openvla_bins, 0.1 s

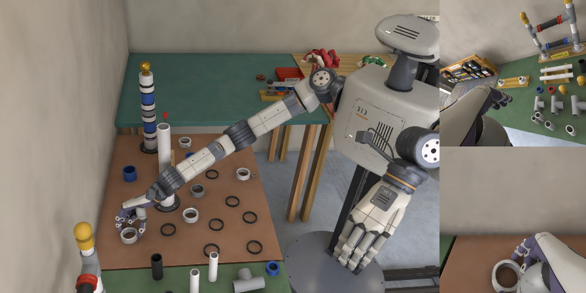R -294 274 1247, -19 97 18, -95 -23 22, 36, tips 15 12 124, 15 83 126, 6 44 74, -10 40 66, -21 39 59. L 273 188 766, -5 79 61, 73 -38 56, 96, tips 15 12 123, 21 -106 124, 4 -106 125, -13 -107 122, -28 -104 102. Camera 1015, 5 -79 -61

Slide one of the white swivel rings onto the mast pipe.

128 129 129 128 128 128 99 128 127 128 128 129 128 128 128 129 128 128 128 128 128 128 128 128 128 128 128 128 255 128 128 128 128 128 128 128 128 128 128 128 128 128 128 128
